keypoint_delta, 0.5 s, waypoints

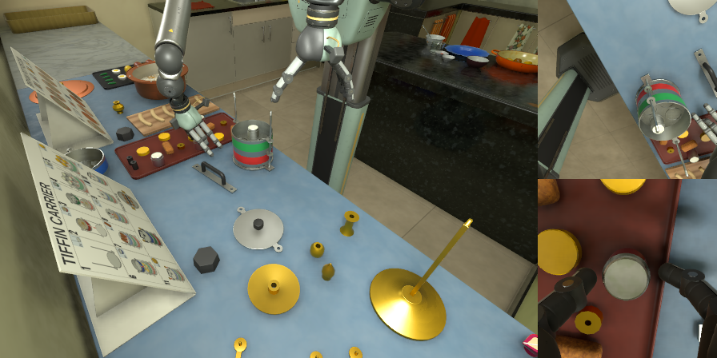R -243 560 831, 17 97 20, 75 1 -66, 52, tips 0 -35 145, 23 95 135, 0 34 147, -23 101 131. L 104 275 596, 0 100 1, -98 0 -18, 126, tips 0 85 139, 23 -84 140, 0 -84 140, -23 -84 140. Base. Camera 1456, 1 67 75, 100 -2 0

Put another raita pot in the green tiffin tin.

R500500500522500480477500520t500509499i500505495m500489499r500500499 L500500500500500500500500500t500500499i500499500m500500500r500500500
